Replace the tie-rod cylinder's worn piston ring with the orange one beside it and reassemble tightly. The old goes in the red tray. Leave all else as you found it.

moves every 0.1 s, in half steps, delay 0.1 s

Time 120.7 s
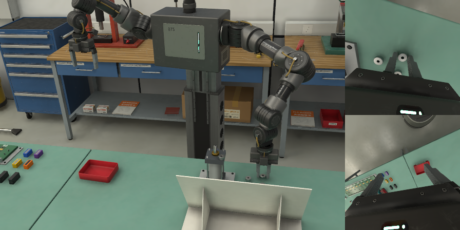C528 R391652665500600500590500457110e379573726 L581754577500600500597500476028e617642603

L500498500500506500500
L500486500500534500500
L497468499501566502500e513488505
L485442495501586502500
L471424493500588500500
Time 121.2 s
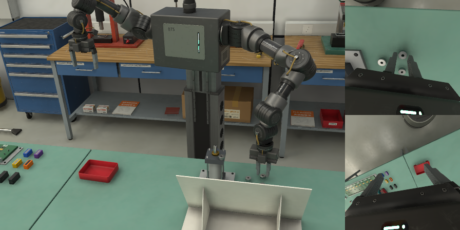C528 R391652665500600500590500457110e379573726 L581750577500600500587500450028e618640603

L445416484500588500500
L426418479500590500500
L414424476500590500500
L411428475499588498500
L411430475502588499500e427448470
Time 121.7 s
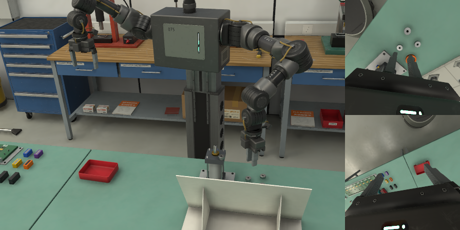C528 R391652665500600500590500457110e380573726 L565731573500600500529500404028e612630599

L414428476502588499500e422444475
L413428474500590500500e420442480
L414432476500590500500
L423446478500588500500
L434464482500588500500
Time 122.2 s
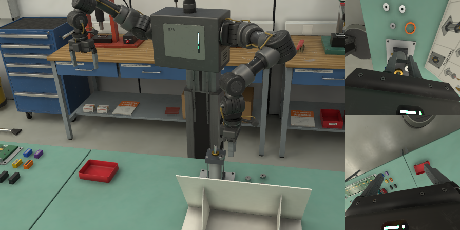C528 R391652665500600500590500457110e379573726 L545714567500600500456500410028e594617594

L453494487500586500500
L471518493500578500500
L490528496500550500500
L497526497500522500500
L500516500
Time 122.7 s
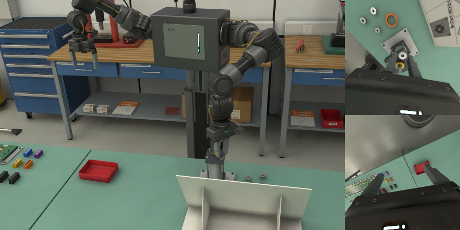C528 R391652665500600500590500457110e380573726 L536715564500600500414500449028e582615592

L501508502
hold
hold
L500500500
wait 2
L500500500500500500471
hold
